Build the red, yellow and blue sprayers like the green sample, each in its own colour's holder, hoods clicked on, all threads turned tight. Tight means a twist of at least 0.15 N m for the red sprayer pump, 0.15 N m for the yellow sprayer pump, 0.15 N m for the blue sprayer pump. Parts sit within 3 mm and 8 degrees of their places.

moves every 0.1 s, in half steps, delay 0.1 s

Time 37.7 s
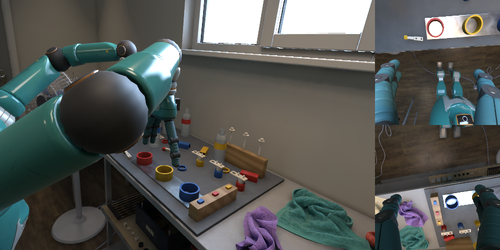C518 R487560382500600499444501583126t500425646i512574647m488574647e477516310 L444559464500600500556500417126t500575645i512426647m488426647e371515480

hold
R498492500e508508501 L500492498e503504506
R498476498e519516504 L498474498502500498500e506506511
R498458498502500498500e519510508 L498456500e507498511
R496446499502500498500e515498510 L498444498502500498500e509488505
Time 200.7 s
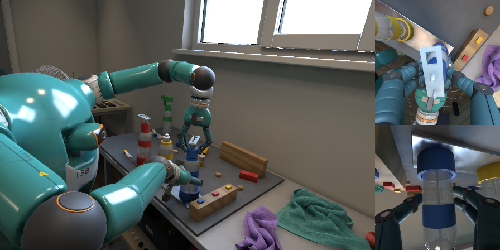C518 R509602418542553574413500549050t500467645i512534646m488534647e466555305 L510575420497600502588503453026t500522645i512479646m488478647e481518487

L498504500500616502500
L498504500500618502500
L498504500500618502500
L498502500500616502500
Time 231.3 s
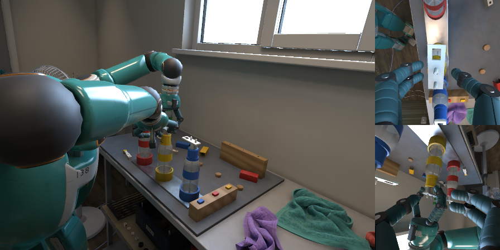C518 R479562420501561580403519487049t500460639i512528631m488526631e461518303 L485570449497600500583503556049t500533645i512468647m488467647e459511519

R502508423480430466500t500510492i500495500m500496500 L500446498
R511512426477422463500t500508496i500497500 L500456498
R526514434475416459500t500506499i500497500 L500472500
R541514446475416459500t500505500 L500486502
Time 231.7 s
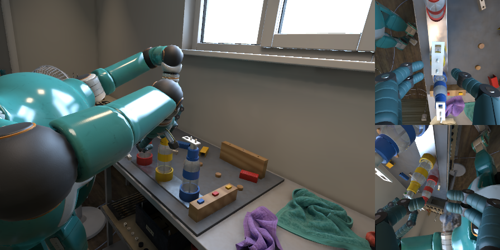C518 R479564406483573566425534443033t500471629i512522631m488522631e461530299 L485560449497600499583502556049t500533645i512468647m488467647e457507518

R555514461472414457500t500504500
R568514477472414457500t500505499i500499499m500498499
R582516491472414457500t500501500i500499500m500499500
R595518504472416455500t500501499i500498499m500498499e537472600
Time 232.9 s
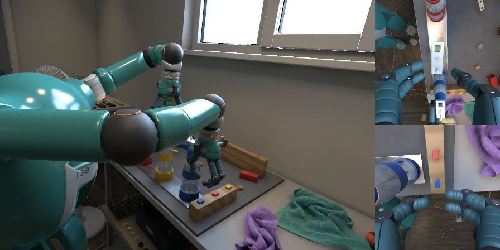C518 R518591398499600500565500424025t500478630i512521630m488520631e478534336 L485559449497600500583502556049t500533645i512468647m488467647e457507518

R500526500
R500510502
R500502502
hold
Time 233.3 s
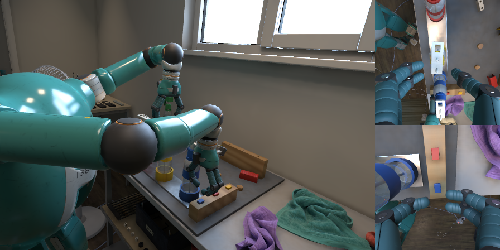C518 R518598398500600500565500424025t500479630i512521630m488520631e478537335 L485559449497600500583502556049t500533645i512468647m488467647e457507518

hold
R502506498t500501499m500499499
R504514498t500503499i500498500m500497499
R502530500t500502500i500497501m500498500
R502542500t500501500i500499500m500499500
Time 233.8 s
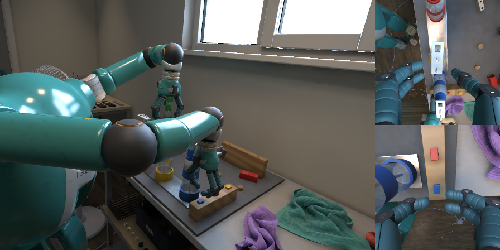C518 R519601397500600500565500424022t500480629i512520630m488519630e478538335 L485559449497600500583502556049t500533645i512468647m488467647e457507518

R502546500t500501500i500498500m500499500
R502540500i500499499m500498499
R500530500t500499500m500499500
R500516500t500501499i500498499m500498499
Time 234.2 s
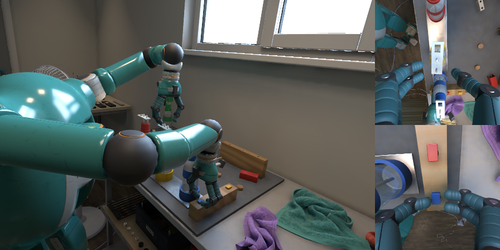C518 R519609397500600500565500424020t500481629i512518630m488518630e478543336 L485559449497600500583503556049t500533645i512468647m488467647e457507518

R500506500t500503500i500497500m500497500
Rt500504501i500496501m500496501
Rt500504501i500496501m500496501
Rt500503501i500496501m500496501
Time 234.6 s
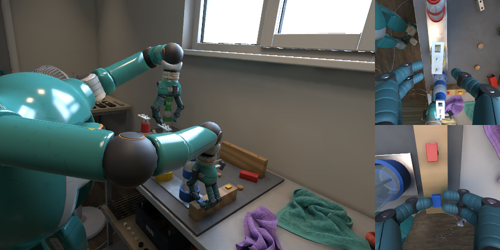C518 R519611397500600500565500424014t500484629i512515630m488514630e478544336 L485559449497600500583502556049t500533645i512468647m488467647e457507518

Rt500498500i500495500m500495500
Ri500495500m500500499
Rt500501499i500499499m500499499
Rt500504498i500500499m500499499
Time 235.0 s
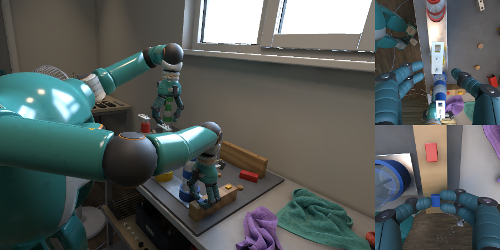C518 R519611397501600500565500424012t500483629i512511631m488512630e478544336 L485559449497600500583503556049t500533645i512468647m488467647e457507518

Rt500506498i500500499m500497499
Ri500499499
Ri500498499
Ri500497499
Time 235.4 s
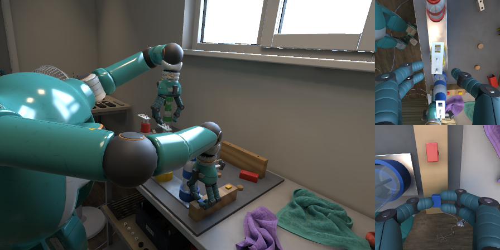C518 R519611397500600500565500424010t500485629i512512630m488512630e478544336 L485559449497600500583502556049t500533645i512468647m488467647e457507518

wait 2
R498492500 L500492500
R498478500 L500480500
R500452500 L500466500
R500434500 L500458500
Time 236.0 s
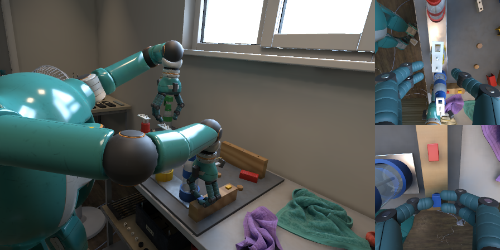C518 R519608398500600500565500424010t500485629i512512630m488512630e478543336 L485556449497600500583503556049t500533645i512468647m488467647e457506518

R500422500 L500464500
R500412500 L502476500
R500404500 L500488500
R500396500
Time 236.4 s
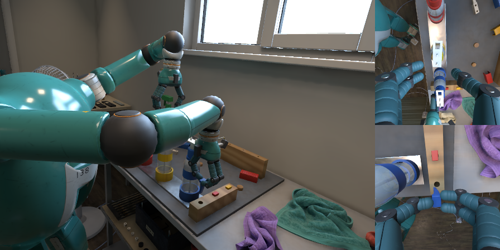C518 R519589398501600500565500424010t500485629i512512630m488512630e478534336 L485549449497600500583502556049t500533645i512468647m488467647e457504517

R500394500 L500500500
R500394500
R500394500
R500392500
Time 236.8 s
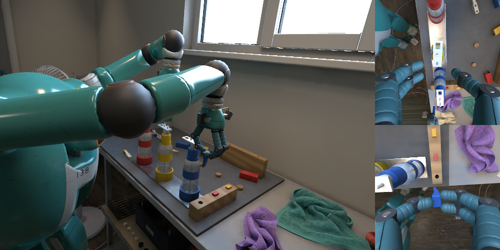C518 R519569397500600500565500424010t500485629i512512630m488512630e476522338 L485549449497600500583502556049t500533645i512468647m488467647e457504517

R498396500e482434529
R498406500m500496498e480432531
R500428500e481444527
R502460500e486464518
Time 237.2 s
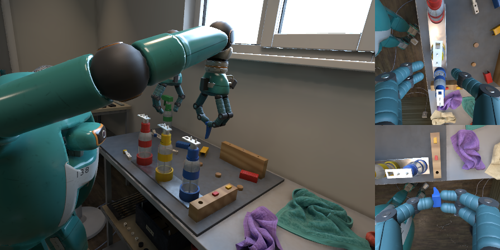C518 R519544398500600500565500424010t500485629i512512630m488512630e472508343 L485549449497600500583502556049t500533645i512468647m488467647e456503517

R502478500e491478509
hold
hold
hold
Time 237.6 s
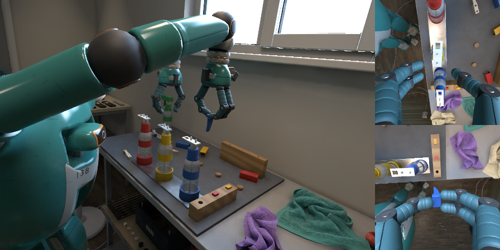C518 R519540397500600500565500424010t500485629i512512630m488512630e470503346 L485549449497600500583503556049t500533645i512468647m488467647e457504517

B500500501
B501499508
B502497520
B504495535
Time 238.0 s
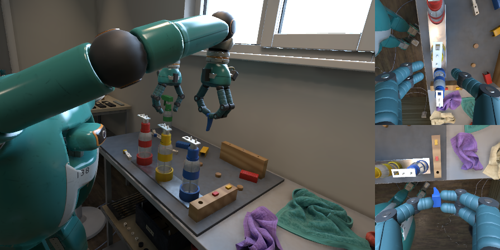C518 R519540399501600500566500425010t500485629i512512630m488512630e471503346 L485549450497600499582502557049t500533645i512468647m488467647e456504517

B506493548
B507492559
B508491566
B509490570
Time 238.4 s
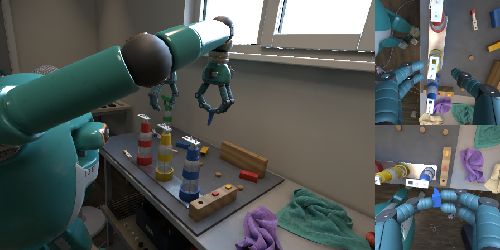C518 R522540416500600500577500436010t500485629i512512630m488512630e481503355 L480549461497600499572502569049t500533645i512468647m488467647e442504522

B509490572
B509490570
B508491564
B507492556
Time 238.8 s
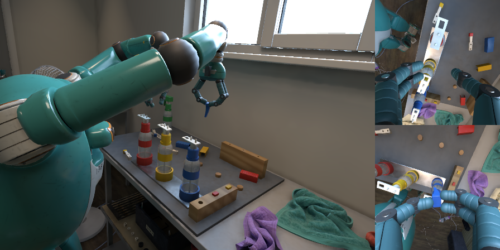C518 R521540436500600500588500452010t500485629i512512630m488512630e494503371 L471549472498600499557502582049t500533645i512468647m488467647e420504526

B505494546
B504496533
B502497519
hold
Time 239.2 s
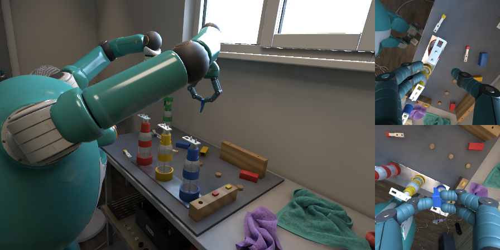C518 R518540452500600500594500466010t500485629i512512630m488512630e500503383 L463549480498600498544503590049t500533645i512468647m488467647e405504526

hold
hold
hold
hold
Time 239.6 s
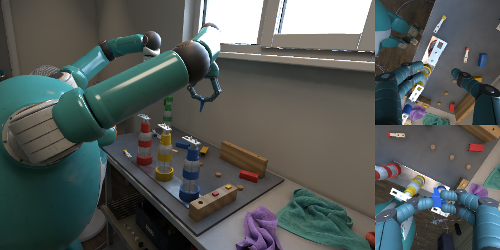C518 R517540453500600500594500466010t500485629i512512630m488512630e501503383 L462549480498600498544502590049t500533645i512468647m488467647e404504525

hold
hold
R494504489500506500500 L498506516500496500500t500507500i500493500m500493500
R486510474500514500500 L499514536500492500500t500516500i500485500m500485500
R478520454500526500500 L496526565500488500500t500523500i500477500m500478500
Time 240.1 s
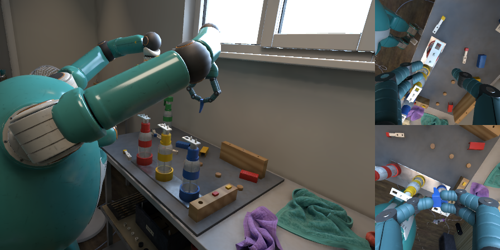C518 R517541451500600500593500463010t500485629i512512630m488512630e501503382 L462550483498600498542503591055t500536645i512465647m488464647e403504526

R469528435500538500500 L495536589500482500500t500520500i500480500m500480500
R464532424500544500500 L495542603502478500500t500512500
R462532422500544502500 L493548606502478500500
R467534434498538502500 L493554604502480498500
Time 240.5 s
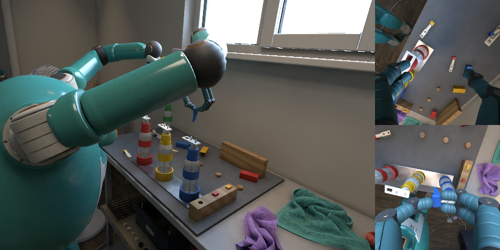C518 R510547437501600501579500438010t500485629i512512630m488512630e507503366 L462558503498600498529502596098t500558645i512443647m488443647e394510530

R473534447498532502500 L495560603502480498500
R484528470498520500500 L495564603502480500500
R494518489 L497562599502480500500e485518506
R498508496500502500500 L497564599502480500500e488512504
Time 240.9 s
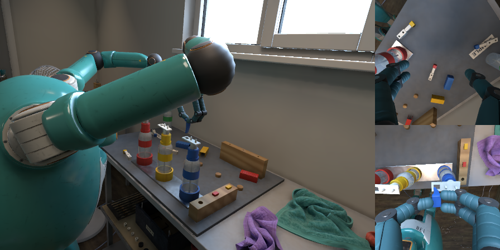C518 R505554427500600500565500424010t500485629i512512630m488512630e509504354 L460571526499600499514502599100t500559645i512442647m488442647e386516532

R500502498 L495564601502480498500e495516505
L495564599502478498500
L495564599502478500500
R500498502 L497562601502480500500
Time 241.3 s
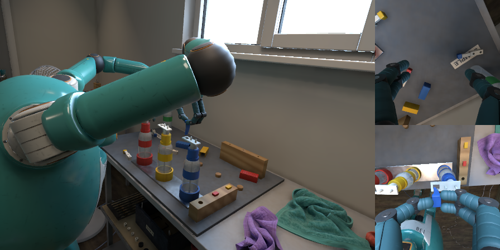C518 R504554427500600500565500424010t500485629i512512630m488512630e510505353 L459586548499600499498501600100t500559645i512442647m488442647e385520534

L496564597502482498500
L495562587502482498500
L497556573502484500500
L500542544502490500500
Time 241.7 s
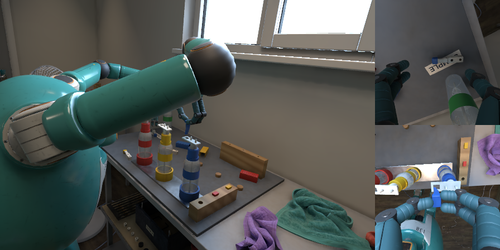C518 R505554427500600500565500424010t500485629i512512630m488512630e510505353 L458598567500600499485501599100t500559645i512442647m488442647e391527535

L501526520
L501510506
hold
L500500500
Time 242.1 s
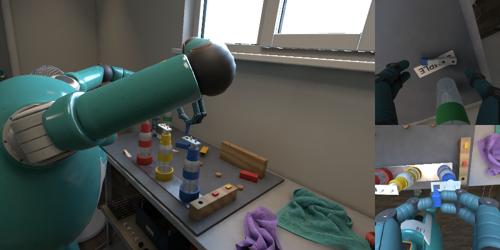C518 R505554427500600500565500424010t500485629i512512630m488512630e510505353 L458605573500600500481500598100t500559645i512442647m488442647e395531535

hold
hold
R502504500496500499500
R504508498494500497500
R502510500496500499500
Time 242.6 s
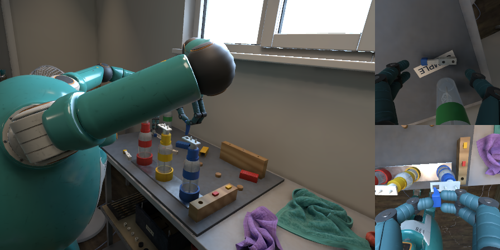C518 R505555427501600499565499424010t500485629i512512630m488512630e510505354 L458605573500600500481500598100t500559645i512442647m488442647e395531535

R500510500498500500500
R500512500
R500512500
R500512500
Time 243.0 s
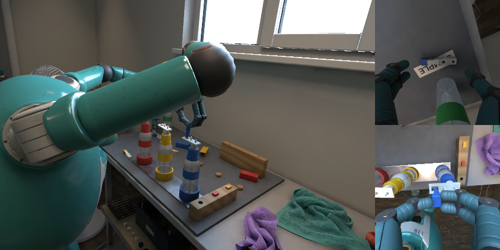C518 R505557427501600497565497424010t500485629i512512630m488512630e510505355 L458605573500600500481500598100t500559645i512442647m488442647e395531535

R500508500
hold
hold
R500506500 L498506500t500499500i500501500m500501500
R498512500t500506498i500494498m500494497 L494514501
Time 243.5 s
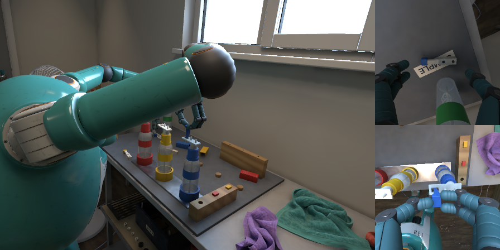C518 R505558427501600497565497424010t500485629i512512630m488512630e510506355 L458605573500600500481500598100t500559645i512442647m488442647e395531535

R498524502t500509496i500492496m500491495e500502502 L492530503
R499532504 L494544503500502500500
R498532502t500510495i500492496 L496550501
R498530500 L498548500
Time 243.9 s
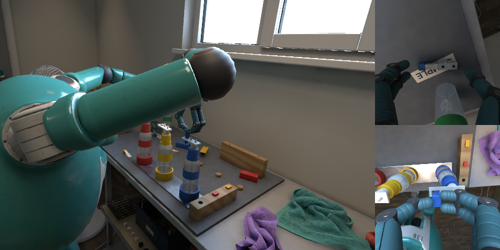C518 R505563427502600497565496424008t500486629i512511630m488511630e511507355 L456611574500600500482500598098t500558645i512443647m488443647e395533536

R500520500 L500532502
R500512500t500507497i500494497m500493497 L500518500t500497500i500504500m500503500
Rt500502499i500498499m500498499 L502508500t500489500i500512500m500511500
Rt500499500i500501500m500501500 Lt500489500
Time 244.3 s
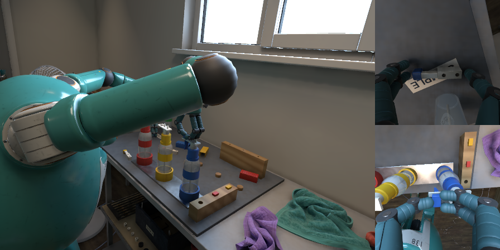C518 R505568427501600497565497424008t500486629i512511630m488512630e511509355 L456618574500600500482500598097t500557645i512444647m488443647e396536536

Rt500498500i500502500m500502500 L500500500t500491500i500505500m500510500
Rt500497500i500503500m500503500 Lt500506500i500504500m500498500
Rt500497500i500503500m500503500 Lt500499501i500504500m500505500
Rt500497500 Lt500490501i500509500m500510500
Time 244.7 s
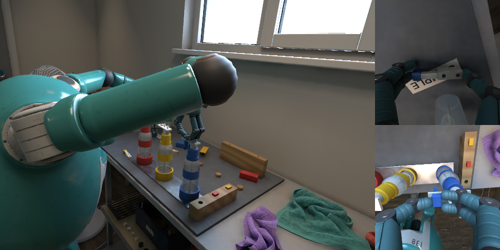C518 R504568427501600497565497424013t500484629i512514630m488514630e512509355 L456619574500600500482500598084t500552646i512453647m488449647e396537536

Rt500497500 Lt500480499i500515499m500518499
hold
Lt500481498i500511499m500521499
Lt500482498i500507499m500524498
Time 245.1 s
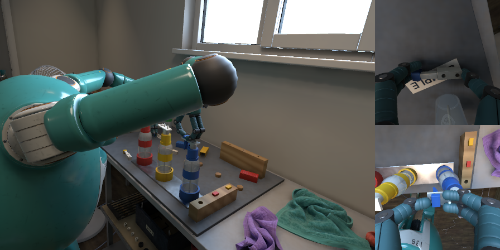C518 R504568427501600497565497424018t500481629i512516630m488516631e512510355 L456619574500600500482500598074t500548646i512466646m488449646e396536536

Rt500501500 Lt500484498i500504499m500522499
R500496500 Lt500489499i500498500m500518499
R500490500 Lt500493500i500495501m500516500
R500480500i500501500m500501500 Lt500495500i500493501m500514500
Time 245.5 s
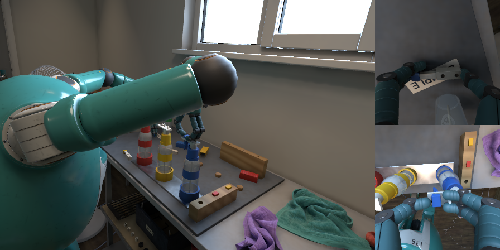C518 R504568427501600497565497424018t500481629i512516630m488516631e511509355 L456619574500600500482500598071t500548645i512472645m488448646e396536536

R500470500t500500501 Lt500496500i500493501m500512500
R500466500i500502500 Lt500497500m500511500
R500474500i500501500m500501500 Li500496500
R500482500 Lt500494500i500499500m500514500
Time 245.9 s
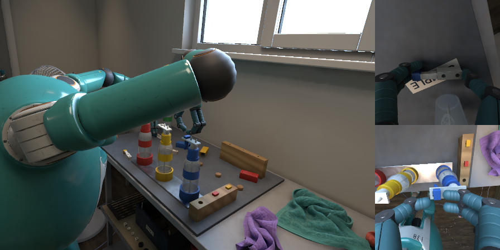C518 R504562427501600497565497424018t500481629i512517630m488517631e510507355 L456619574500600500482500598077t500550645i512464646m488449646e396536536

Lt500490500i500502500m500515500
Lt500488500i500505499m500516500
Lt500487500m500516500
Lt500488500m500515500
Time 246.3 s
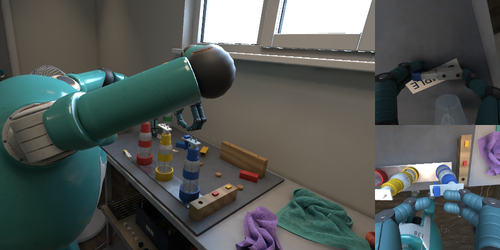C518 R504560427501600497565497424019t500481630i512517630m488517631e510506355 L456619574500600500482500598076t500550645i512465646m488450646e396536536

R504500499t500497500i500503500m500503500 L500498500t500491500i500499500m500513500
R518502498 L501488496t500493500i500497501m500512500
R538508495t500498500 L503476490500506500500t500494500
R565524490502500500500 L510458466500518500500i500497500m500511500
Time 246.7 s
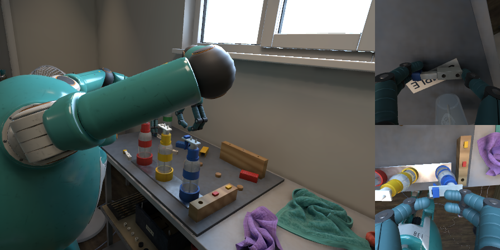C518 R506560427501600497565497424023t500479630i512519630m488519631e510507355 L456618574500600500482500598075t500550645i512466646m488449646e395536536

R587540485 L519444441500530500500i500499500
R595564484502500502500 L525440416500542500500t500492500m500513500
R589584486502500502500 L530442401500552500500t500490500i500502500m500515500
R581594488e515548492 L531442397498554500500e499468494
